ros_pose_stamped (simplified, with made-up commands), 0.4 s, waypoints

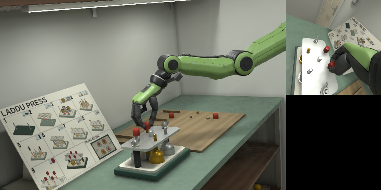R 778 -145 136, 2 1 -100, 100 1 2, 15, tips 14 31 124, 23 61 125, 6 61 125, -11 43 56. Base. Camera 1189 1132 521, -30 -93 -21, -94 32 -10
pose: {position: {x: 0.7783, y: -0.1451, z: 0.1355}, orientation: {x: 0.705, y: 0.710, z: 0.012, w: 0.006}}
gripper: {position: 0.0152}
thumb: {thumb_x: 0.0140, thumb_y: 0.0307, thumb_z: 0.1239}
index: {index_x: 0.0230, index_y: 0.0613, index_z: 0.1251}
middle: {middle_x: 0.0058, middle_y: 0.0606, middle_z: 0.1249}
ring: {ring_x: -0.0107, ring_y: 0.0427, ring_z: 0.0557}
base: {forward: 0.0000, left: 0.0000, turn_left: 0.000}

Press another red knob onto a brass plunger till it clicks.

pose: {position: {x: 0.7781, y: -0.1452, z: 0.1193}, orientation: {x: 0.705, y: 0.709, z: 0.006, w: 0.002}}
gripper: {position: 0.0005}
thumb: {thumb_x: 0.0178, thumb_y: 0.0584, thumb_z: 0.1128}
index: {index_x: 0.0211, index_y: 0.0478, index_z: 0.1204}
middle: {middle_x: 0.0051, middle_y: 0.0472, middle_z: 0.1192}
ring: {ring_x: -0.0108, ring_y: 0.0427, ring_z: 0.0557}
